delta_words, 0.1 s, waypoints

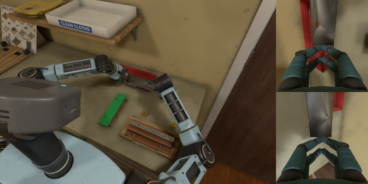R 137 658 637, 21 79 58, 37 -61 70, 0, tips 18 -4 130, 19 6 131, -19 4 130, -19 -6 130. L -102 656 761, 35 79 51, -37 61 -70, 0, tips 18 5 130, 19 -6 131, -19 -5 130, -19 5 130. Base. Camera 1538, -2 72 69, 100 2 0

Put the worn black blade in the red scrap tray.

R left 35 up 2 away 68 tipnear 2 ccw 1 tipleft 2 open 1t500516492i500476485m500478487r500523487 L left 27 up 1 away 67 tipnear 3 ccw 1 tipleft 1t500484491i500524486m500521487r500479487 B501500500
